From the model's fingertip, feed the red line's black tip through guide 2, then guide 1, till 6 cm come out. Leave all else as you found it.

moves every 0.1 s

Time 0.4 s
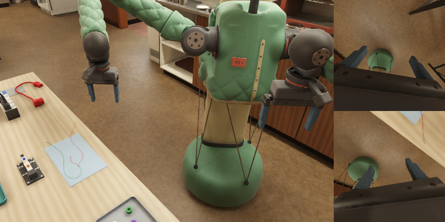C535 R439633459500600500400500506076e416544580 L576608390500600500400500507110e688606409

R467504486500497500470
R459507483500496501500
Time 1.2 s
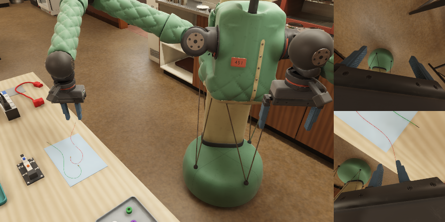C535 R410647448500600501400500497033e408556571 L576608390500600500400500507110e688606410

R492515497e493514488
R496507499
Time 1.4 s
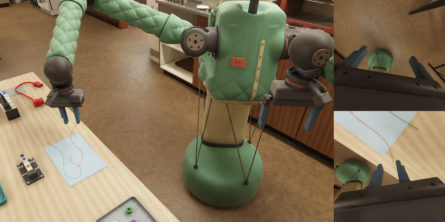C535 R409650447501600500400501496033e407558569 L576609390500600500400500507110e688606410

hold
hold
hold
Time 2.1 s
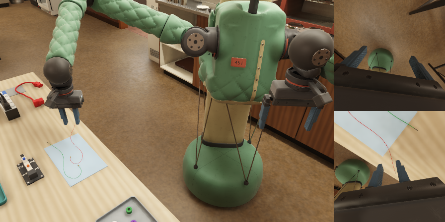C535 R409650447500600500400500496033e407558569 L576609390500600500400500507110e688606410

R502496502
hold
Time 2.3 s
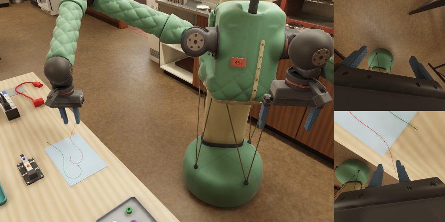C535 R409650447500600500400500496033e407558569 L576609390500600500400500507110e688606410

hold
hold
R499505498500499500491
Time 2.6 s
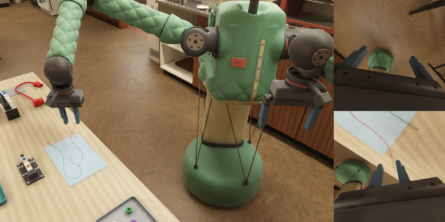C535 R409649447500600500400500496033e407558569 L576609390500600500400500507110e688606410

R497512495500498500483
R496517494
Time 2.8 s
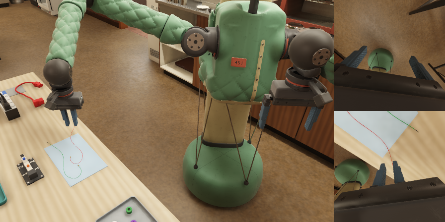C535 R408652446500600500400500495016e406560568 L576608390500600500400500507110e688606410

R496515494500499500500
R498509497500499501500
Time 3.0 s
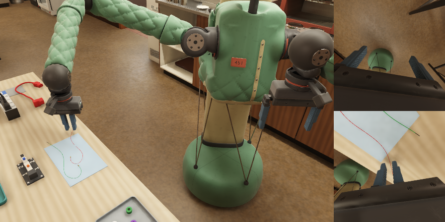C535 R407656445501600500400501494016e405563566 L575609390500600500400500507110e688606410

hold
hold
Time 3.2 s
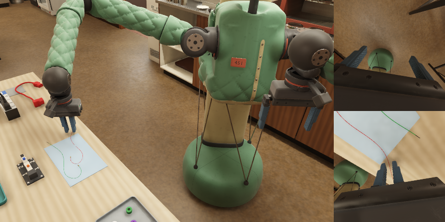C535 R407657444500600500400500494016e405563566 L575609390500600500400500507110e688606410

hold
R501499501500500500493
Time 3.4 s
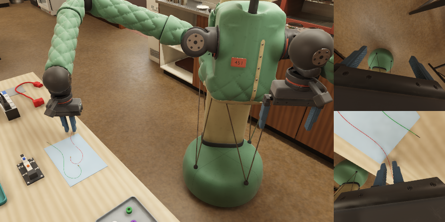C535 R407657444500600500400500494016e405563566 L576608390500600500400500507110e688606410

R501501500
R501503500
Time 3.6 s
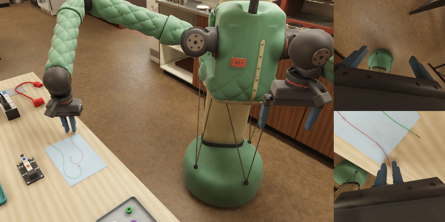C535 R407657444500600500400500494008e404564565 L576609390500600500400500507110e688606410

R501503501
R500503502
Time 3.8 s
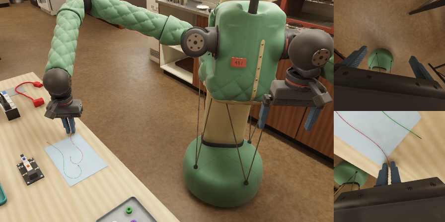C535 R407658444500600501400500494008e404564565 L576609390500600500400500507110e688606410

R501503501
R501503501
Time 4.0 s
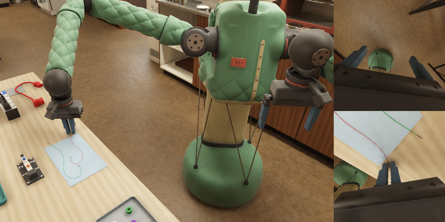C535 R407659444500600501400500494008e404564565 L576608390500600500400500507110e688606410

R501504501
R501498501
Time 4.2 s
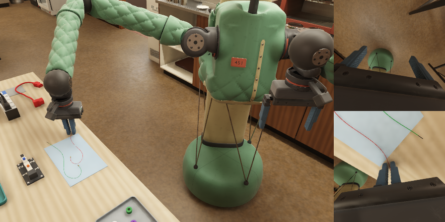C535 R407660444500600500400500494008e404565565 L576608390500600500400500507110e688606410

hold
hold
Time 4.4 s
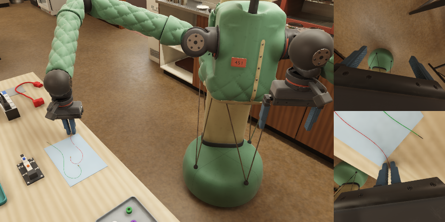C535 R407660444500600500400500494008e404565565 L576609390500600500400500507110e688606410

hold
hold
hold
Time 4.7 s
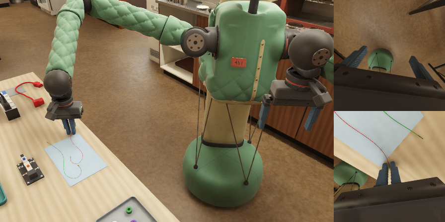C535 R407660444500600500400500494008e404565565 L576609390500600500400500507110e688606410

R500500501
R500501501499500500497
hold
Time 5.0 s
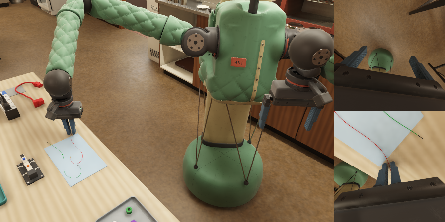C535 R407660444500600500400500494009e404565565 L576608390500600500400500507110e688606410

R500501501500500500500
hold
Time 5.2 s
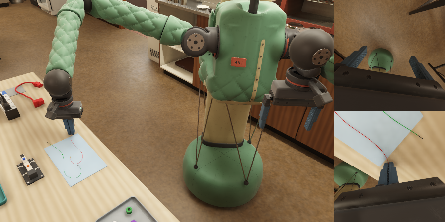C535 R407660444500600500400500494001e404565565 L576608390500600500400500507110e688606410

R501500501
R501497501
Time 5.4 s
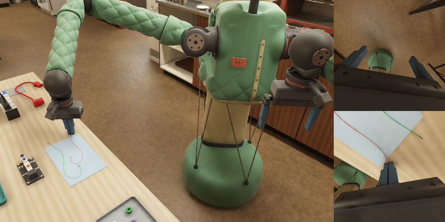C535 R407660444500600500400500494001e404565565 L576609390500600500400500507110e688606409

R501493501
R501486501
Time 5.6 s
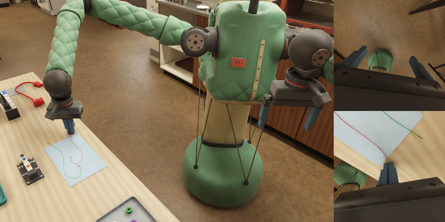C535 R407659444500600500400500494001e404565565 L575609390500600500400500507110e688606409

R501479501
R501476502
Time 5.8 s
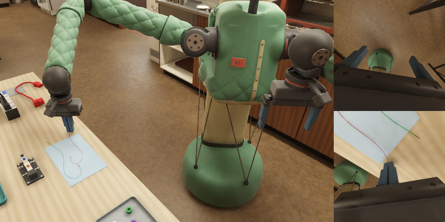C535 R407655444500600500400500494001e405563566 L576609390500600500400500507110e688606410

R501478502
R501486501
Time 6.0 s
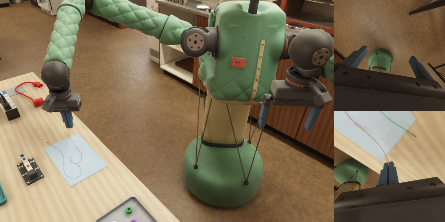C535 R407651444500600500400500494001e405562567 L576608390500600500400500507110e688606410

hold
hold
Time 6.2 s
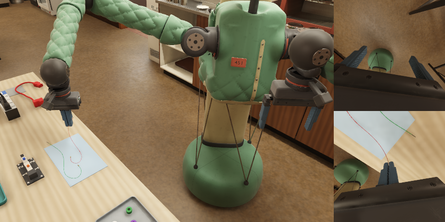C535 R407650444500600500400500494001e405561567 L576608390500600500400500507110e688606410

hold
R499496501500502500500
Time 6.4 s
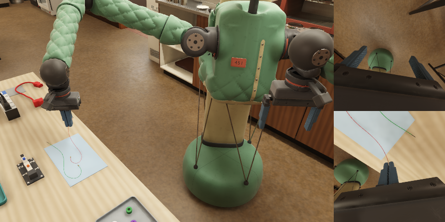C535 R407650444500600500400500494001e405561567 L576609390500600500400500507110e688606410

R497493500500506500500
R493490500500511500500
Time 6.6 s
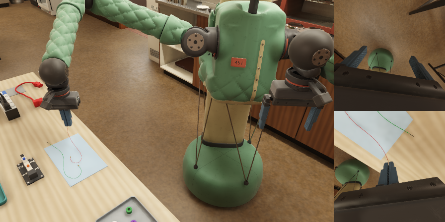C535 R406649444500600500400500497001e406561567 L576608390500600500400500507110e688606410

R490488499500515500500
R488486499500517501500
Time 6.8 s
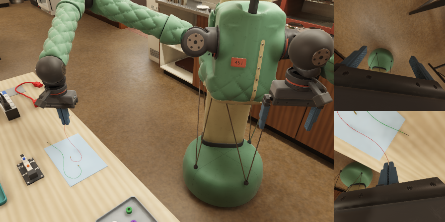C535 R404647444500600500400500508001e406560567 L576608390500600500400500507110e688606410

R487485499500519501500
R487485500500520500500
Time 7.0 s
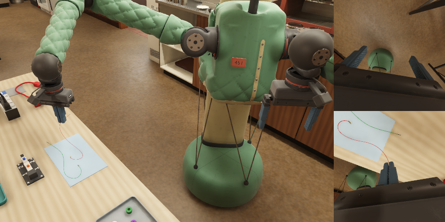C535 R401644443500600500402500521001e406559567 L576609390500600500400500507110e688606410

R487486499500519500500e500497492
R487487499500519500500
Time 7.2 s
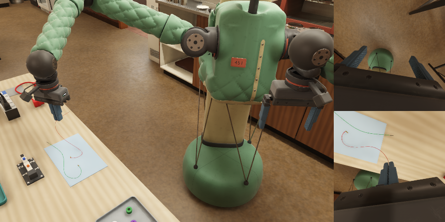C535 R398642443500600500406500534001e407557567 L576608390500600500400500507110e688606410

R487489499500519500500 L500499501
R488493499499519500500 L493499501499502501500e496491499
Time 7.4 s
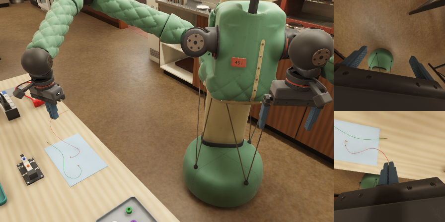C535 R395640443501600501412500547001e407556566 L576609390500600500400500507110e688606410

R486494499499519501500 L483499502498504502500e495480499
R487495499500519501500 L469500503495508504500e490466499
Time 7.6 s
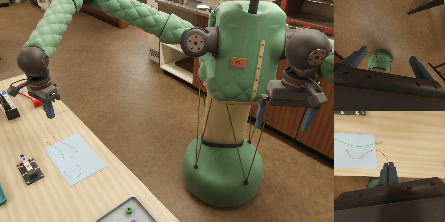C535 R392639442500600500419500559001e408555566 L572609390499600499400499510110e688602410

R487495499500519500500 L455501504494511506500e482462498
R487497499500519500500 L448502503493513507500e471475495
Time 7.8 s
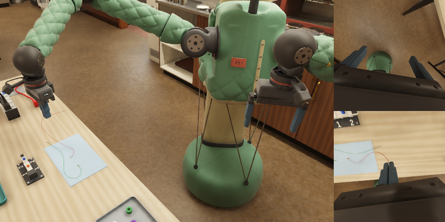C535 R389638442500600500428500569001e408554565 L563609390495600495402496518110e685594409

R487496499500519500500 L444502503493514508500e462493492
R488496499500519501500 L443503503492514508500
